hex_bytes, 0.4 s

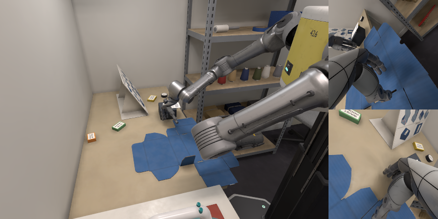R 30 639 939, 19 96 -20, -58 28 77, 104, tips 9 -10 133, 25 113 135, 6 113 135, -11 113 131. L 268 658 704, -28 94 -21, 38 -9 -92, 52, tips 13 -17 134, 25 -85 136, 6 -85 136, -12 -85 132. Base. Camera 700, 0 51 86, 100 0 0

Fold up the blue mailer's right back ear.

8008008008008008000008008008008008008008008008008008008008157F58388147EC8227F9800800800800800800800800800800800800800800800
